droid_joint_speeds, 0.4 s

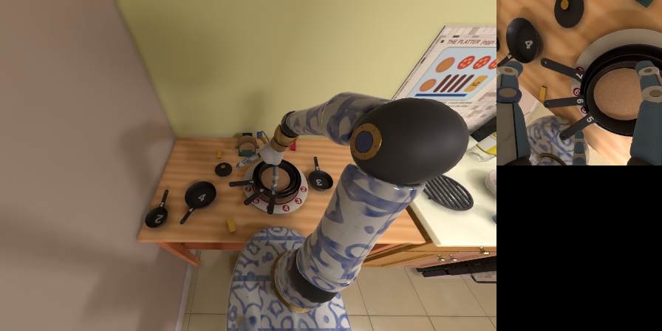R joints 25 11 30 120 20 50 77, 426 103 158, 1 35 -94, 7 -93 -35, 142, tips 0 -93 141, 81 46 141, -81 47 141. Torso joints 568. Base. Head 0 52. Camera 15 151 706, 62 0 -78, 0 -100 0

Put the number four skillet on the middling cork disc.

[-0.65, 0.11, 0.26, -0.15, -0.59, -0.15, 1.16, 0.00, 0.000, 0.000, 0.000, 0.000, 0.000, 0.000, 0.000, 0.000, 0.000, 0.000, 0.000, 0.000, 0.000, 0.00, 0.00]
